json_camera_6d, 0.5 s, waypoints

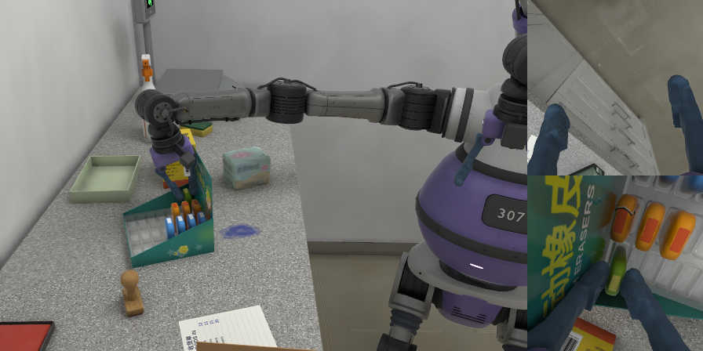R -178 35 1050, 20 82 54, -91 35 -20, 14. L 390 16 771, -2 88 47, 92 21 -34, 100. Camera 607, 2 -88 -47
{"right": {"position": [-0.178, 0.035, 1.050], "rotation": [0.354, 0.450, -0.820, -0.914, 0.351, -0.202], "gripper": 0.014}, "left": {"position": [0.390, 0.016, 0.771], "rotation": [0.395, -0.423, 0.815, 0.918, 0.206, -0.339], "gripper": 0.100}}

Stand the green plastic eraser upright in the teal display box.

{"right": {"position": [-0.178, 0.033, 1.049], "rotation": [0.355, 0.450, -0.820, -0.914, 0.351, -0.203], "gripper": 0.029}, "left": {"position": [0.390, 0.016, 0.771], "rotation": [0.395, -0.424, 0.815, 0.918, 0.206, -0.338], "gripper": 0.100}}
